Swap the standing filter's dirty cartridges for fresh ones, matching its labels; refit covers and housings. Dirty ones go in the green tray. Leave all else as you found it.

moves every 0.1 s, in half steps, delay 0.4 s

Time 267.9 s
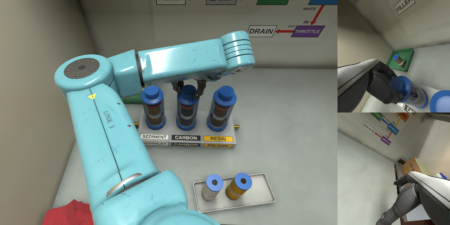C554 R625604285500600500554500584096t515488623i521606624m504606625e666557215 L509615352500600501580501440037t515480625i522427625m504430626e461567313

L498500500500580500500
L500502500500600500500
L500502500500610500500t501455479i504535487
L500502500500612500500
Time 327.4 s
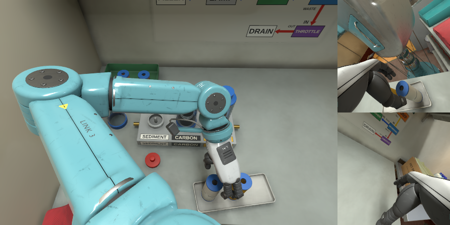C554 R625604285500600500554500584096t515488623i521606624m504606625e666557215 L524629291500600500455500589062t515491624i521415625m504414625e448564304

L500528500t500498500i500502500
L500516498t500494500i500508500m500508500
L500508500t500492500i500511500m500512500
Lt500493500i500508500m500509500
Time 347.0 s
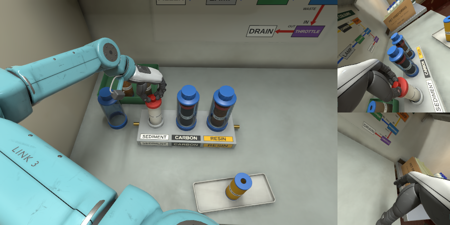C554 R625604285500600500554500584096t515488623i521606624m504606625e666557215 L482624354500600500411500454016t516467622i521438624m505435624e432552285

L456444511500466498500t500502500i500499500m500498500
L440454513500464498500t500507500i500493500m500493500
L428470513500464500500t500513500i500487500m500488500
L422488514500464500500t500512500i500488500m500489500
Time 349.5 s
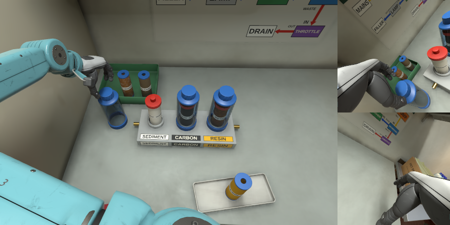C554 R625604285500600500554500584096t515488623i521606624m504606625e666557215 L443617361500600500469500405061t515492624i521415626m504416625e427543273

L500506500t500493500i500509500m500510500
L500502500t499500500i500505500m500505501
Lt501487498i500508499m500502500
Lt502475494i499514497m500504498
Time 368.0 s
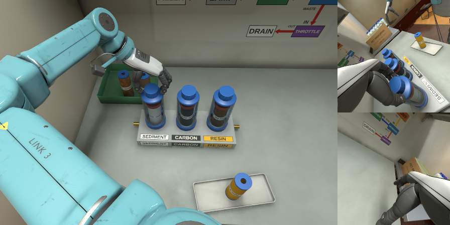C554 R625604285500600500554500584096t515488623i521606624m504606625e666557215 L482614354499600499401499489051t515486625i521420626m504420625e436556291

L502500498500434498500
L502500498500436498500
L502500500500436500500
L502500502500434500500
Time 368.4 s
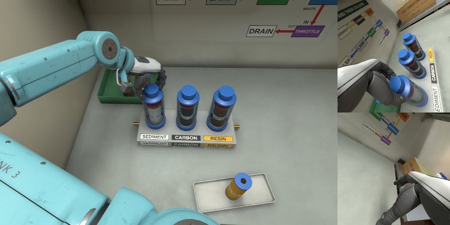C554 R625604285500600500554500584096t515488623i521606624m504606625e666557215 L481615354499600500428499430051t515486625i521420626m504420625e429548279

L500500502500422498500
L500498502500408498500
L500498502502398500500
L500500502502394500500t500498500i500501500m500501500
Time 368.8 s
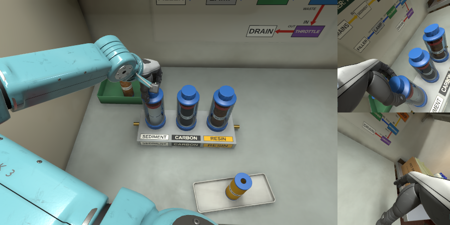C554 R625604285500600500554500584096t515488623i521606624m504606625e666557215 L482615353499600499468499405051t515486625i521420626m504420625e430543278

L500500502500406500500t500494500i500505500m500505500
L500500500498424500500
L500500498498452502500t500495500i500505500m500505500
L500502498500480502500i500502500m500501500
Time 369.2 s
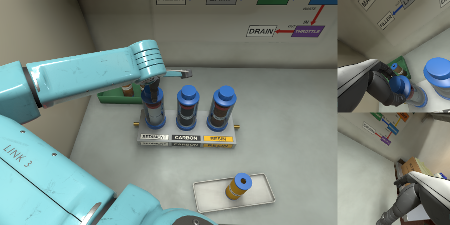C554 R625604285500600500554500584096t515488623i521606624m504606625e666557215 L482615354500600500535500406051t515486625i521420626m504420625e432549285

L500502500t501487497i500509498m500504499
Lt502475493i499516496m500507498
Lt502473492i499518495m500508497
L500500500498518500500t502476493i499517496m500508498
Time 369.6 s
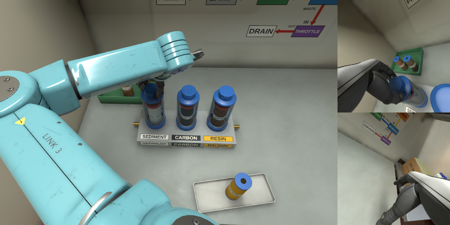C554 R625604285500600500554500584096t515488623i521606624m504606625e666557215 L482614354500600500573500432040t515481625i521425626m504426625e439559295

L498500500500544500500t501479495i499515497m501507499
L498500500500572500500t501481496i500513498m501506499
L500500500500592500500t500483496i500511498m501505499
L500502500500604500500t500487497i500509498m500503499
L500502498498608498500t500490498i499507499m500502499e477448443
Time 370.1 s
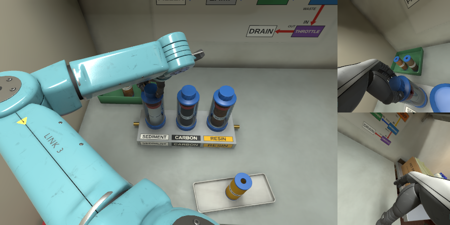C554 R625604285500600500554500584096t515488623i521606624m504606625e666557215 L482615354500600500570500429036t516478624i521427625m504427625e439559295

L500502498498594498500t500492499i499505499
L500502500500576498500t500492499i499507499
L500500500500566500500t500489498i500509498m500504499
L500500500500562500500t500488497
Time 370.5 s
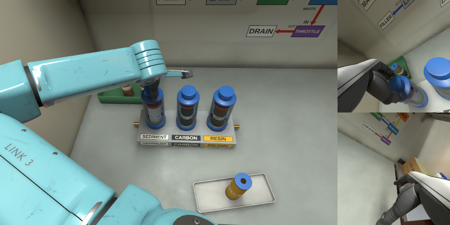C554 R625604285500600500554500584096t515488623i521606624m504606625e666557215 L482615354500600500516500401037t516479624i522427625m504428625e432547283

L498502502500562500500
L500500502502564500500t500487497i500509498e497536510
L500500500500566500500t500484497i499511498m501505499
L500500500500578500500t500482496i499512498
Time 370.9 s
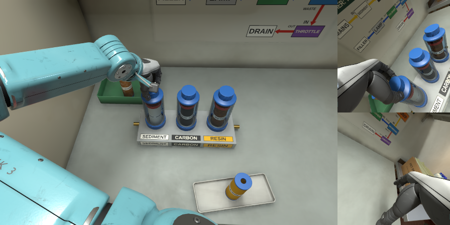C554 R625604285500600500554500584096t515488623i521606624m504606625e666557215 L482615354500600499457499410037t516479624i521426625m504427625e430541278

L502500500500592500500
L502500500500602500500t500484497
L502500500500606500500i500511498
L502502500500608500500t500486497i500510498m500504499
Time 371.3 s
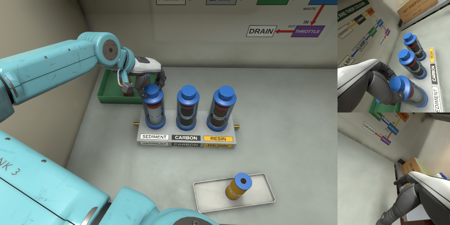C554 R625604285500600500554500584096t515488623i521606624m504606625e666557215 L481615354500600500421500438037t516479624i521427625m504427625e430547280

L502502500500608502500t500487497i500509498m500503499
L502502500502608502500t499488498i499508499e577530574
L502502498502606502500t499490498i499506499
L502500500500592502500t500495500i500502500m500501500
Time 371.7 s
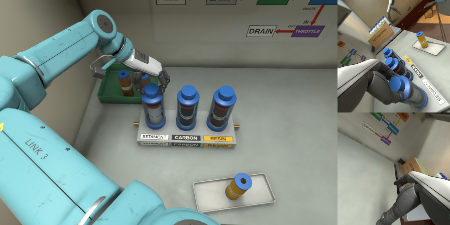C554 R625604285500600500554500584096t515488623i521606624m504606625e666557215 L481615354500600500400500505037t516479624i521427625m504428625e437557292

L502500500500574502500t500499500i501500500m500499500
L500500500500548504500t500501500i500499500m500498500e530492518
Li500498500m500498500
L500500500500484502500t499501500i500497500m500497500
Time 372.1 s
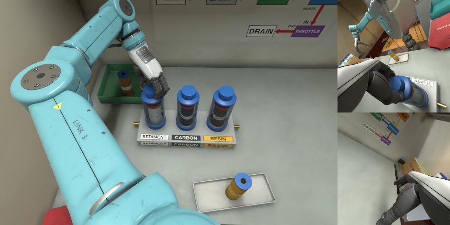C554 R625604285500600500554500584096t515488623i521606624m504606625e666557215 L482615354501600500426500567037t516480624i521427625m504428625e451564307

L500502500500452500500t499504500i500495500m500495500
L498502500502424500500t499505500m500495500
L498500500502404500500
L498500500500396500500t500501500
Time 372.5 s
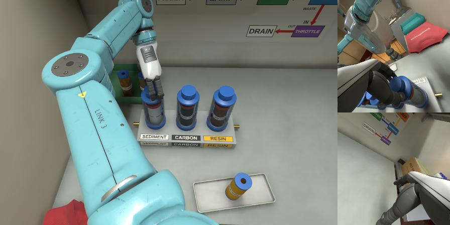C554 R625604285500600500554500584096t515488623i521606624m504606625e666557215 L482615354500600500463500593041t516482625i522426626m504427625e459563312

L500500500500394500500
L500500500500394498500
L498498500500394498500
L498498498500394498500e449462425
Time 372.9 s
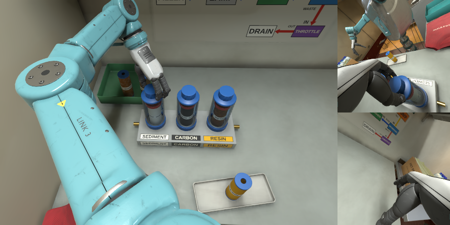C554 R625604285500600500554500584096t515488623i521606624m504606625e666557215 L482615354499600500423499564050t515486625i521421626m504421625e449562305

L500500498500396500500
L500500500502408498500e476458449
L500500500502424498500e490450468
L500500498500434498500
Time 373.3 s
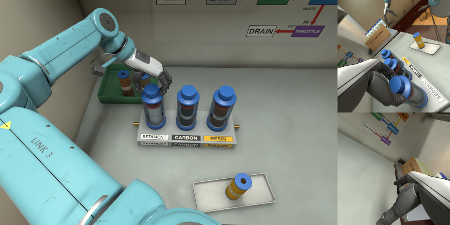C554 R625604285500600500554500584096t515488623i521606624m504606625e666557215 L482615354499600499400499492050t515486625i521421626m504421625e435556290

L502498498500436498500
L502500498500436500500
L502500500500436500500
L500500502500432500500
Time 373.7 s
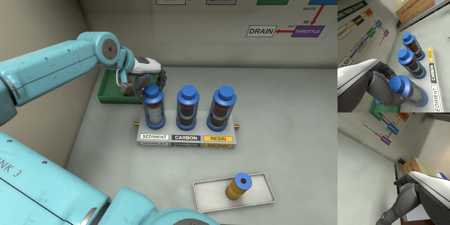C554 R625604285500600500554500584096t515488623i521606624m504606625e666557215 L481615354499600500427499431050t515486625i521421626m504421625e429547279

L500500502500416498500
L500500502502400498500
L501498504502394500500
L500498504500398500500t500496500i500504500m500503501
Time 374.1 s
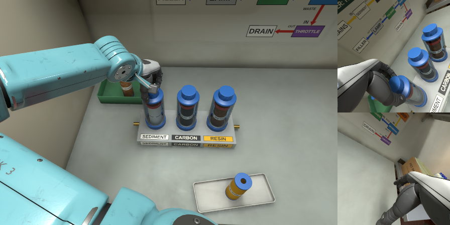C554 R625604285500600500554500584096t515488623i521606624m504606625e666557215 L482615353499600499466499406050t515486625i521421626m504421625e430542278

L500500500500412500500t500494500i500505500m500504501
L500502498500432502500i500505500m500505500
L500500498498460502500t500495500i500504500m500505500
L500500500498490502500t500496499m500502499
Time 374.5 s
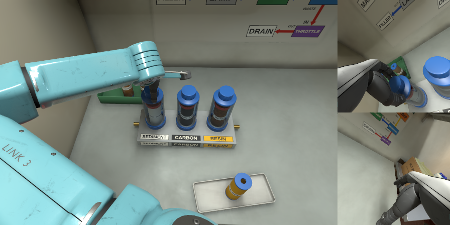C554 R625604285500600500554500584096t515488623i521606624m504606625e666557215 L482615354501600500533500405050t515486625i521421626m504421625e433550286

L500500500500528500500t501484497i499511498m500504499
L498502500500558500500t502474492i499518495m500508497
L498500498500582500500t502476494i499517496m500507498
L500500500500600500500m501508498
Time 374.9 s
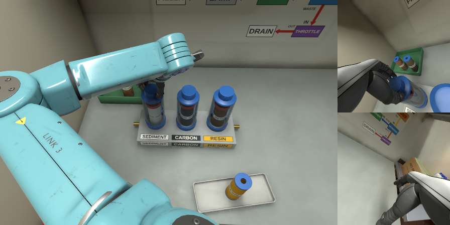C554 R625604285500600500554500584096t515488623i521606624m504606625e666557215 L482615354500600501574500433040t515481625i522425626m504426625e439560296

L500500500498606500500t501481495i499515497m501506499e468442436
L498502498498604500500t500483496i500512497m501505499
L498502498500588498500t500487497i500510498m500504499
L500500498500570498500t500490498i500509498m500503499
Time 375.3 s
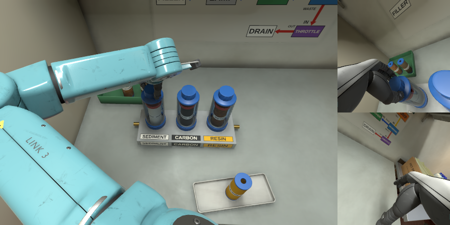C554 R625604285500600500554500584096t515488623i521606624m504606625e666557215 L482615354500600500553500415036t516478624i521427625m504428625e434552289

L500500500500562500500t499491499i499508499
L498500500500562500500t500492499
L498500502500562500500
L498502502502562500500t500491498e497538508
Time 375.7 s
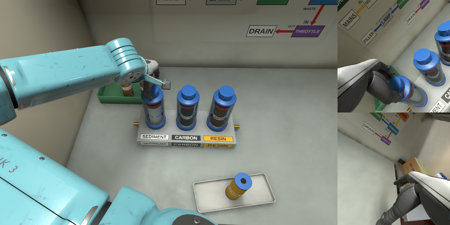C554 R625604285500600500554500584096t515488623i521606624m504606625e666557215 L482615354500600499475499403036t516478624i522426625m504428625e430542279

L498502500500566500500m500502500
L500502500500582500500t498492499i500507499
L500502500500596500500i500508499
L500502500500604500500t498491498
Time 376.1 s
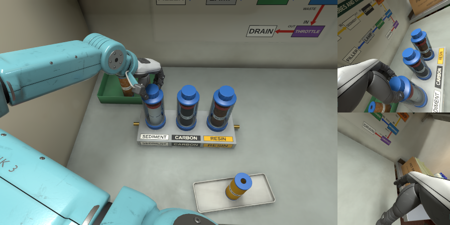C554 R625604285500600500554500584096t515488623i521606624m504606625e666557215 L482615354500600499435499424037t516479624i521426626m504428625e430543279

L500502502500608500500t499492498
L500502502500608500500t500493499i500506499
L502502500500606502500t500494499
L502502500502606502500t499493499e578530570
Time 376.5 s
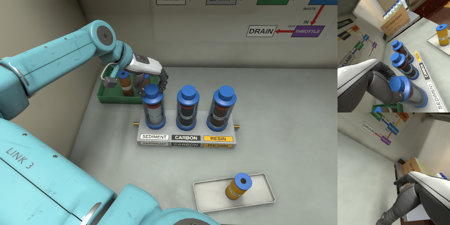C554 R625604285500600500554500584096t515488623i521606624m504606625e666557215 L482615354500600500404500472037t515479625i521426626m504427625e432552286

L502500500502604502500t499495499i500504499m500501500
L502500500500588502500t500498500i500501500m501500500
L502502500500566504500t499500500i500499500m500499500e544494532
L500500502502538502500t500501500i500498500m500498500
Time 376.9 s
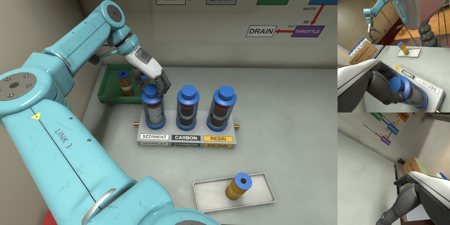C554 R625604285500600500554500584096t515488623i521606624m504606625e666557215 L482615354501600500408501539037t515480624i522427626m504428625e445563301

L498500502502514502500t499501500i500497500m499497500
Lt500502500i500497500m500496500
L500500500t500505500i500494500m500494500
Lt500504500
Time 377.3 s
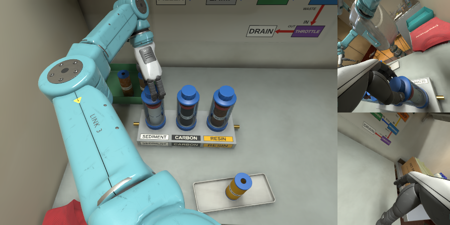C554 R625605285500600500554500584096t515488623i521606624m504606625e666557215 L482615354501600499453501588039t516481625i522427626m504428625e458565311

Li499498500
L500500500500494500500
L500502500500470500500
L500502500500444500500
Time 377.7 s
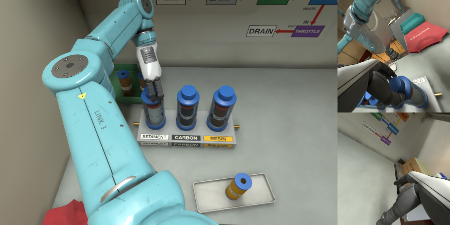C554 R625604285500600500554500584096t515488623i521606624m504606625e666557215 L482615354500600500464500593046t515484625i522422626m504423625e459564312

L498500500500420500500
L498500500500402500500
L498498500500394498500
L500498500500394498500
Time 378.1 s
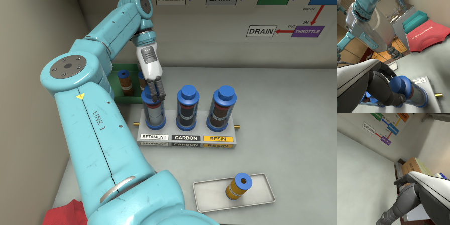C554 R625604285500600500554500584096t515488623i521606624m504606625e666557215 L482615354500600500455500589051t515486625i521420626m504420625e457564311

L500498500500394498500
L500500500500394498500
L500500498500396498500e451462423
L498500498500400500500
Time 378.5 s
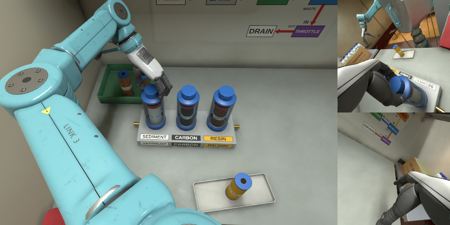C554 R625604285500600500554500584096t515488623i521606624m504606625e666557215 L482615354499600500409499542051t515486625i521420626m504420625e444561301

L500500500502416498500e481452455
L500500500502430498500e497440477
L502500500500438500500e507438491
L502498500500440498500
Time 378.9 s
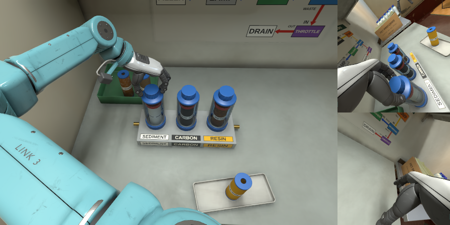C554 R625604285500600500554500584096t515488623i521606624m504606625e666557215 L482615354499600499403499476051t515486625i521420626m504420625e432553285

L502500498500442498500
L502500500500440498500
L500500500500438500500
L500500502500424500500
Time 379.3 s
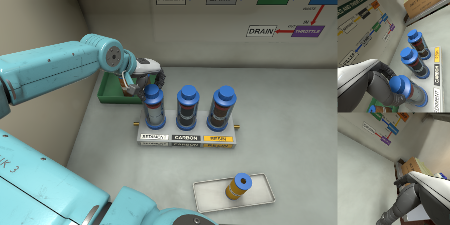C554 R625604285500600500554500584096t515488623i521606624m504606625e666557215 L481615354499600500437499422051t515486625i521420626m504420625e430542279

L500500502500404500500
L500500502502394500500
L500498502502394500500t500497500i500503500m500502500
L500500502500408500500t500491500i500508500m500508500
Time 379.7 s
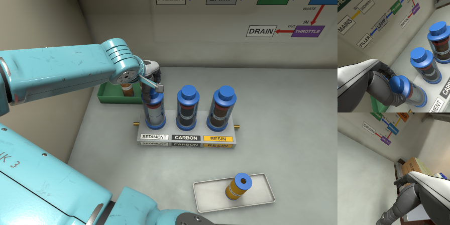C554 R625604285500600500554500584096t515488623i521606624m504606625e666557215 L482616353500600499476499403051t515486625i521420626m504420625e431539280

L500502500498428500500t500487500i500512500m500512500
L500502498498458500500t500488500i500513500m500512500
L500502498500484502500t501499499i500502499m500505500
Lt502483496i500511497m501504498
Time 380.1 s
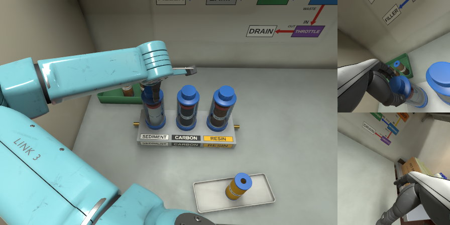C554 R625604285500600500554500584096t515488623i521606624m504606625e666557215 L482615354500600500547500411050t515486625i521421626m504421625e435552289

Lt504465488i499522492m501509495
L502502498498504500500t505453480i499531488m501514494
L500500500498526500500
L500500500500552500500t505454480i498532488m500517494
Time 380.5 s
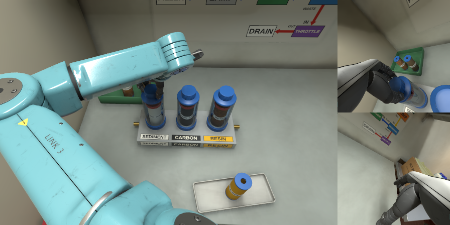C554 R625604285500600500554500584096t515488623i521606624m504606625e666557215 L482615354501600501574500432038t514481625i521428627m503429626e439561296

L500500500500580500500m500517494
L500500500500602498500t509455479e464414433
L502500500498610498500
L502500498498608498500t516456479i486527488
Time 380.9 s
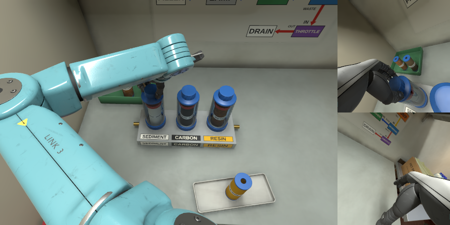C554 R625604285500600500554500584096t515488623i521606624m504606625e666557215 L482615354500600500569500427035t514479624i524429625m504428625e438559295

L504500499500592498500e499452476
L504500499502570498500t517456479i485529487m501517494
L504498499500558498500
L502498500500554500500t518456479i487531486
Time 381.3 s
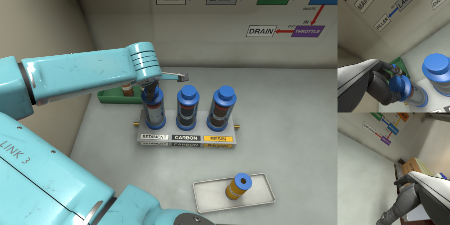C554 R625604285500600500554500584096t515488623i521606624m504606625e666557215 L481616354500600499518500402030t508476623i534434625m504430625e432543283

L500500502500558500500e488546500
L502500500500564500500e487568506
L504502497500570500500t508455479m502513495e494566513
L507500495500566502500
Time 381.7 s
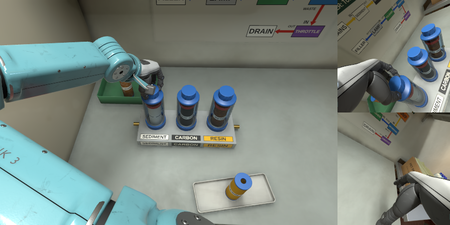C554 R625604285500600500554500584096t515488623i521606624m504606625e666557215 L481616354500600500453500412032t511477624i528430626m503429625e432536280

L507500493498560502500
L507500493498554500500t502455479i497536485
L505500493498552500500
L505500493500550502500t501455480
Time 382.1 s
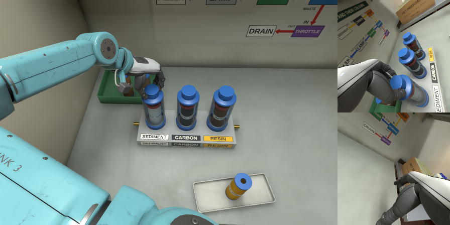C554 R625604285500600500554500584096t515488623i521606624m504606625e666557215 L481616354500600500423500436032t523478624i524427626m502433625e430547281

L505500493498548502500t500456480i500535486
L503500492498546502500
L503500492498546500500t498455480m504512495
L501500494498548500500
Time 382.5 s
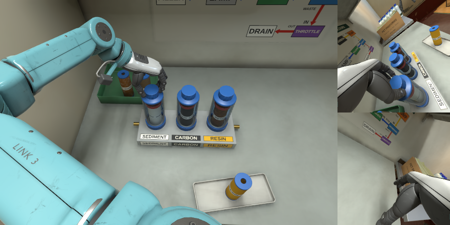C554 R625604285500600500554500584096t515488623i521606624m504606625e666557215 L481615355500600500403501478032t523477624i520427626m501433625e433553287

L500500496500548502500t496455479i505532488
L500500496500546502500
L500500496498546502500t495455479i502533487
L500500496498546502500t499455480i497534486
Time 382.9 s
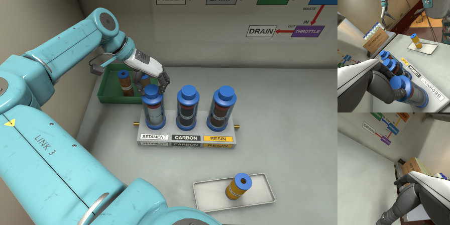C554 R625604285500600500554500584096t515488623i521606624m504606625e666557215 L482616354500600500401500511033t524478624i515428625m502432625e438558294

L500500498500546502500
L500500500500548502500i500533487m501516494
L500500500500548502500e535502527
L500500498500546502500
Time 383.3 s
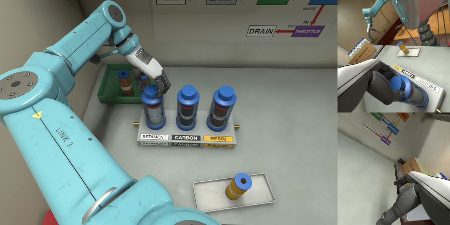C554 R625604285500600500554500584096t515488623i521606624m504606625e666557215 L482616354501600500410500544035t517478624i523429626m505429625e444562301

L500500498500546502500
L500500498500540502500
L500500498500528502500
L498500498500520502500
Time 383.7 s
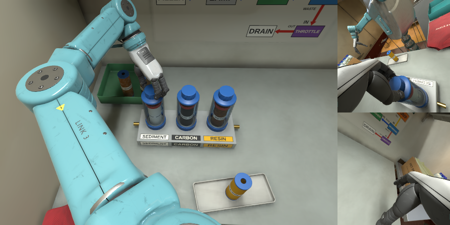C554 R625604285500600500554500584096t515488623i521606624m504606625e666557215 L482616354501600500430500571035t517479624i522429626m505429625e451564307

L498498498500518502500
L498500498500518502500t497454480m500514495
L496500498500518502500e507492505
L496498498498516502500
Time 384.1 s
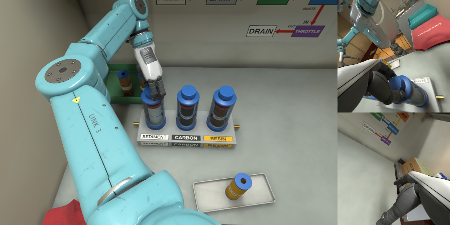C554 R625604285500600500554500584096t515488623i521606624m504606625e666557215 L482616354500600500451500587035t519479624i522429626m505430625e456565310

L500500500500500500500
hold
Lt494454479
hold
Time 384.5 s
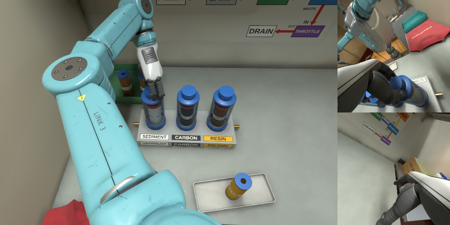C554 R625604285500600500554500584096t515488623i521606624m504606625e666557215 L482616354500600501462499592034t521479624i521428625m504431625e458564311

hold
L496500498t497458484i499530489m501512496
L494500497498502502500t495480495i499514496m501505498
L494500497t500501500i499500500m500499500
